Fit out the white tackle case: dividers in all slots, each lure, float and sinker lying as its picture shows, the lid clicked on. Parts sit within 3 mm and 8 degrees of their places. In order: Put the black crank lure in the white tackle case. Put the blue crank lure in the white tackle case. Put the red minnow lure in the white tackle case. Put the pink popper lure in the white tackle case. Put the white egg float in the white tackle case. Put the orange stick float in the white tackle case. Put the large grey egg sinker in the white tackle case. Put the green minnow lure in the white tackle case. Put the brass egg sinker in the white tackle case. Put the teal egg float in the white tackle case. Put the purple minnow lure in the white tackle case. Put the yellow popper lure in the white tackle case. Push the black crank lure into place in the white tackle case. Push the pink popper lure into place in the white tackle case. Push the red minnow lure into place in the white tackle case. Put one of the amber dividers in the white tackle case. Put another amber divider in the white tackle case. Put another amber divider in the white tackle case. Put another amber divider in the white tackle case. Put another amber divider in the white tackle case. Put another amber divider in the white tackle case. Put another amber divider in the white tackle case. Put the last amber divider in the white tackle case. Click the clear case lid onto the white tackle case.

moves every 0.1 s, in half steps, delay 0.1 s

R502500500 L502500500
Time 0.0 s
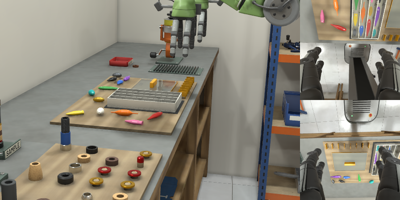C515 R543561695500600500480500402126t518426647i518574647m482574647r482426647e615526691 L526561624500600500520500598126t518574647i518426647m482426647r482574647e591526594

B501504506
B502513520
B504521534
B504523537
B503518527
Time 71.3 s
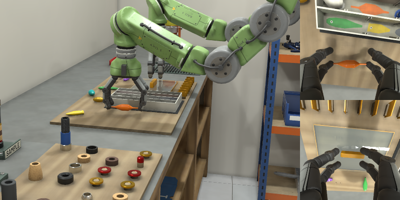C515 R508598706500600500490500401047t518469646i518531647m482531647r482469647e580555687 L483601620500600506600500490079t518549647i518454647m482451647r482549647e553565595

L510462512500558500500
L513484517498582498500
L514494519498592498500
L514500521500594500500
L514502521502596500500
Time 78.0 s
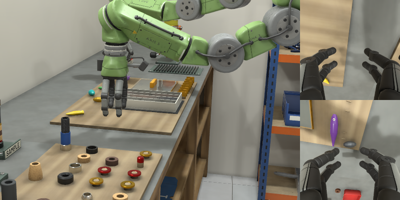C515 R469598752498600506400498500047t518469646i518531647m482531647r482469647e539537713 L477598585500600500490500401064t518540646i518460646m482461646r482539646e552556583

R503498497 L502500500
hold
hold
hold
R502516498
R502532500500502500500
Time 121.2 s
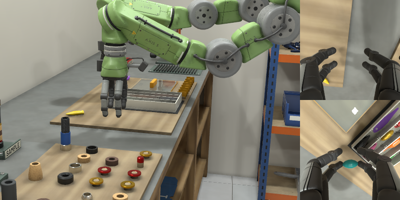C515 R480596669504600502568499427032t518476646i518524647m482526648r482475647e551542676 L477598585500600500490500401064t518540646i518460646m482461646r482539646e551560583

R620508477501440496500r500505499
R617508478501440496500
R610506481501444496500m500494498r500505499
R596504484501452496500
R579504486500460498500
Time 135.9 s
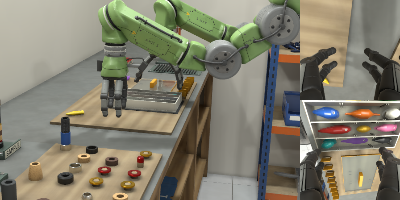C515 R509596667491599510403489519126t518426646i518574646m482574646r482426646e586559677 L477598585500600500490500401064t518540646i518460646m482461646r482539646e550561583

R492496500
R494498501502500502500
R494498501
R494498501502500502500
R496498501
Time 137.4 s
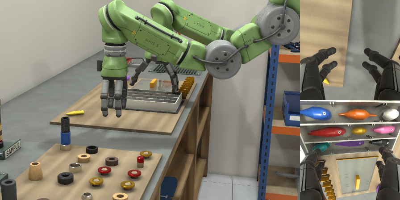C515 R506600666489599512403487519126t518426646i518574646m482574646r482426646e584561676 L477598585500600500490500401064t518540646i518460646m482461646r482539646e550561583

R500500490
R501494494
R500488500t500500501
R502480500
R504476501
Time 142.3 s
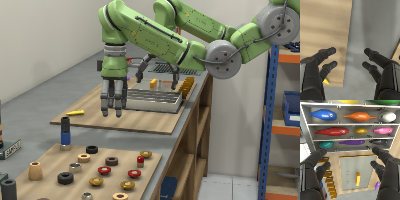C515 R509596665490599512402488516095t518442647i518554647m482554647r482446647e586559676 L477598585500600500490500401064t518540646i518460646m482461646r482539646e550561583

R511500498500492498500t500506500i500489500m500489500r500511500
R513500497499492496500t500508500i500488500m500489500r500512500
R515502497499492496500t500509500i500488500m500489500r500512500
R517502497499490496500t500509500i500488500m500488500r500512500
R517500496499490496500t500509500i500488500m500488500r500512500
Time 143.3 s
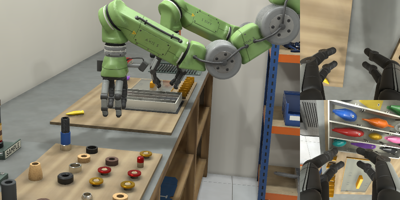C515 R516597663495599510400496497029t518472647i518517647m482518647r482483647e591558677 L477598585500600500490500401064t518540646i518460646m482461646r482539646e550561583

R515502497501492496500t500514499i500494499m500494499r500506499
R513500497500492498500t500513499m500496499
R513500497498492498500t500502499i500494498m500495498r500506498
R513502499498492498500t500501500i500499500m500499500r500502500
R511502498500494498500t500501500
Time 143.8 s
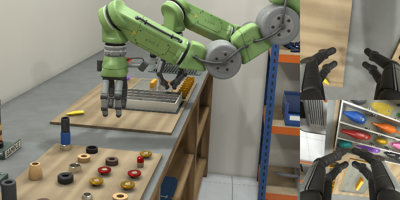C515 R520598662497600509401498489009t518485646i518510646m482510646r482491646e593558677 L477598585500600500490500401064t518540646i518460646m482461646r482539646e550561583

R509500498500496498500t500504500i500499500m500499500r500501500
R506500499500496498500t500501500i500500501m500500501r500499500
R506500499t500501500i500499500m500499500r500501500
Rt500501499i500497499m500497499r500503499
Rt500501500i500499500m500499500r500501500
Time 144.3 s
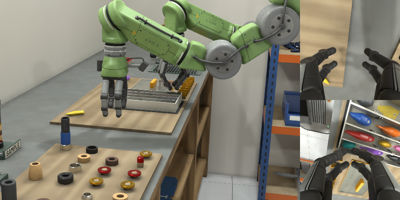C515 R521598662498600510401499486006t518488646i518510646m482510647r482490646e593557677 L477598585500600500490500401064t518540646i518460646m482461646r482539646e550561583

Rt500501499i500498499m500498499r500502499
Rt500501500
R502500500t500501501i500502501m500502501r500498501
R502508500500498500500i500503501m500503501
R502516500
R502518500
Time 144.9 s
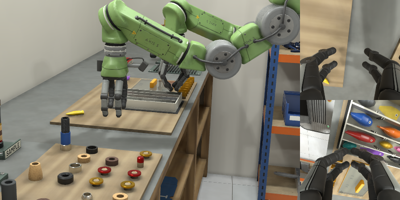C515 R521600662498599510401500485005t518489647i518510647m482510647r482490647e594558678 L477598585500600500490500401064t518540646i518460646m482461646r482539646e550561583

R502514500r500499500
R502510500500500500500
R502508500
R502504500500504500500
R504504501500510500500
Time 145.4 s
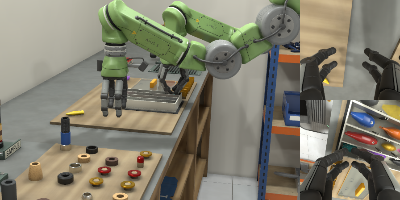C515 R521602662498600510401500486005t518489647i518510646m482511647r482490647e594560678 L478598585500600500490500401064t518540646i518460646m482461646r482539646e550561583

R504504501500512500500
R504504501500510500500
R504504501502510500500
R503504503502510498500
R503504503500510498500
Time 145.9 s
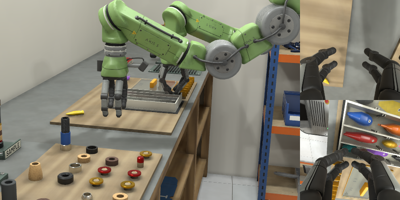C515 R522602662499600510400500496005t518489647i518510646m482511647r482490647e593560677 L477598585500600500490500401064t518540646i518460646m482461646r482539646e550561583

R504504501500512500500i500501501
R504504501502512500500t501501499
R504504501502510500500
R506504501500510500500
R506504501500510500500t500501500
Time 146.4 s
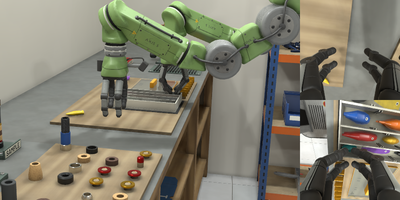C515 R522602662500600509400500507005t519490646i518510646m482511647r482490647e593560677 L477598585500600500490500401064t518540646i518460646m482461646r482539646e550561583

R504504501500510500500
R504504501500510498500
R506504501502512498500
R506504501502512500500
R504504501500510500500t499500500
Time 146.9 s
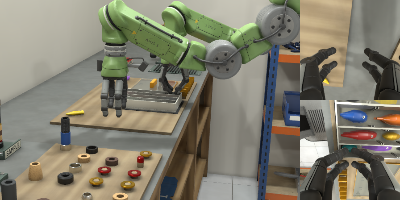C515 R522602662501600510401499516005t519490646i518510646m482511647r482490647e593561677 L477598585500600500490500401064t518540646i518460646m482461646r482539646e550561583

R504504501500510498500
R503498503
R504490501i500502501
R504480501
R502474500i500500499
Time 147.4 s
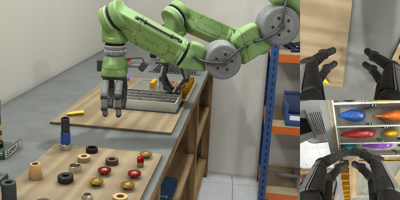C515 R523600662502599510402500520006t518490646i518512647m482511647r482490647e593559677 L477598585500600500490500401064t518540646i518460646m482461646r482539646e550561583

R502482500
hold
R502498500
Re503490503 Le500492502
hold
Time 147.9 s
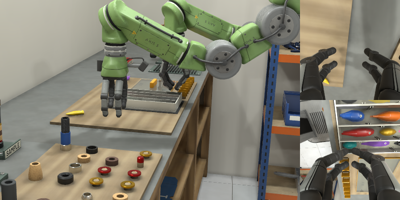C515 R523598662502599510402500520005t518490646i518511646m482511647r482490647e592557677 L477598585500600500489500401064t518540646i518460646m482461646r482539646e550560583

hold
R495500513500492502500t500497500i500503500m500503500r500497500
R484500529500484502500t500491500i500508500m500509500r500491500e495492503 Le498502500
R473500549500474500500t500486500i500513500m500514500r500486500
R463498566498462500500t500484500i500517500m500517500r500483500
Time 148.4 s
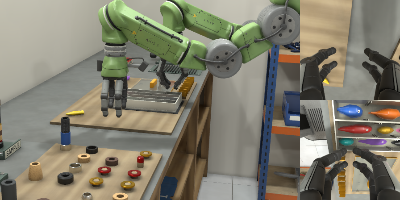C515 R519598668501600510400500508021t518481646i518518646m482518647r482482647e591556678 L477598585500600500489500401064t518540646i518460646m482461646r482539646e550560583

R453498584498452500500t500483500i500518500m500518500r500482500
R446498597500446502500t500483500i500519500m500518500r500482500
R443500602500442502500t500483500i500518500m500518500r500482500
R443500604500440500500t500483500i500518500m500518500r500481500
R441498604500440500500t500487500i500514500m500514500r500485500
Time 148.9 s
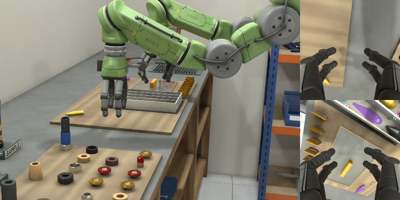C515 R502599696497600507411501454082t518450647i518548647m482548647r482451647e581553682 L477598585500600500490500401064t518540646i518460646m482461646r482539646e550560583

R441496604500440502500
R441498604500440502500
R441498604500440502500
R441498604502440500500
R444496600502442500500
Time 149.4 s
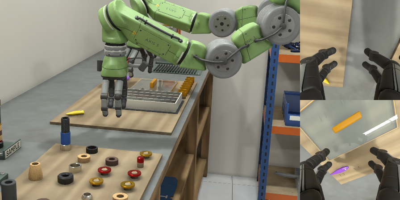C515 R487599721495600503446500416092t518446647i518554647m482554647r482445647e562546695 L477598585500600500490500401064t518540646i518460646m482461646r482539646e550560583

R451496588500450502500
R458496573500458502500
R470496553502468502500
R480496535502478500500
R491498514502490500500
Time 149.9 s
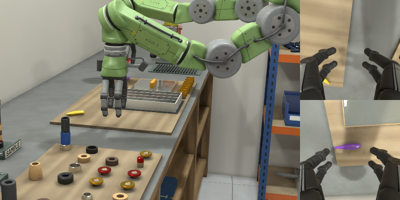C515 R476598739495600500479499402092t518446647i518554647m482554647r482445647e550537706 L477598585500600500490500401064t518540646i518460646m482461646r482539646e551560583

hold
R502498498
hold
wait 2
R501498496
hold
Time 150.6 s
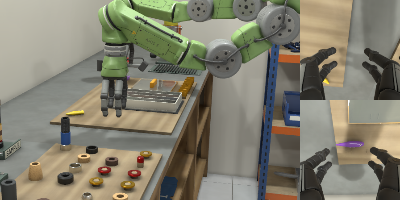C515 R475598739494600501480500402092t518446647i518554647m482554647r482445647e549537706 L477598585500600500490500401064t518540646i518460646m482461646r482539646e551560583

hold
hold
R502516498
R502534498
R502538500
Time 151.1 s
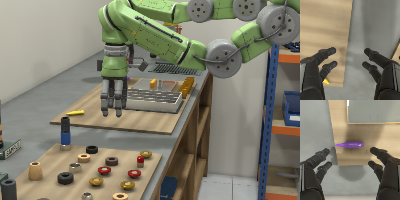C515 R475602739494600501480500402092t518446647i518554647m482554647r482445647e549539706 L477598585500600500490500401064t518540646i518460646m482461646r482539646e551560583

R502534500
R502528498
R502518498
R502508498
hold
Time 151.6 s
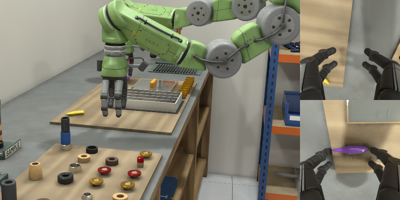C515 R475609739494600501480500402092t518446647i518554647m482554647r482445647e549541706 L477598585500600500490500401064t518540646i518460646m482461646r482539646e551560583

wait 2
Rt500507500i500495500m500496500r500504500
hold
Ri500495500m500501500r500504500
Rt500501500i500496500r500504500
Rr500504500
